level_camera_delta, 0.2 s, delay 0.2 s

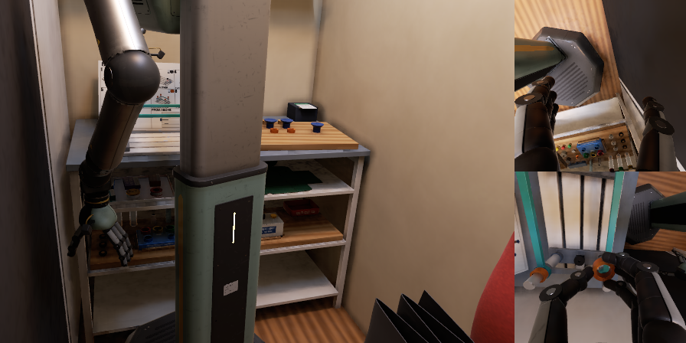R -394 278 1472, 3 100 -5, 46 -6 -88, 28, tips 0 -18 144, 23 11 144, 0 28 148, -23 11 144. L -380 630 984, -2 100 -2, -100 -2 5, 126, tips 0 76 145, 23 -74 147, 0 -74 147, -23 -74 147. Base. Camera 1301, 2 35 94, 100 -6 0

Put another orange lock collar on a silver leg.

R442509464500498500485t500515494i500497499m500474491r500499499 L499500499 B500500500
